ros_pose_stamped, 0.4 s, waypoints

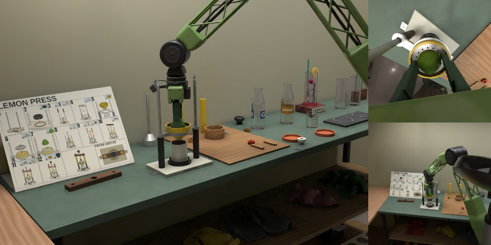R 821 59 146, 0 0 -100, 19 -98 0, 51. Base. Camera 395 1438 536, 27 -93 -25, -96 -27 -3
pose: {position: {x: 0.8213, y: 0.0588, z: 0.1463}, orientation: {x: -0.996, y: -0.094, z: 0.000, w: 0.000}}
gripper: {position: 0.0513}
base: {forward: 0.0000, left: 0.0000, turn_left: 0.000}

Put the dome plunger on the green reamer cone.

pose: {position: {x: 0.8301, y: 0.0494, z: 0.2582}, orientation: {x: -0.997, y: -0.081, z: -0.005, w: 0.001}}
gripper: {position: 0.0516}
base: {forward: -0.0001, left: -0.0001, turn_left: 0.000}
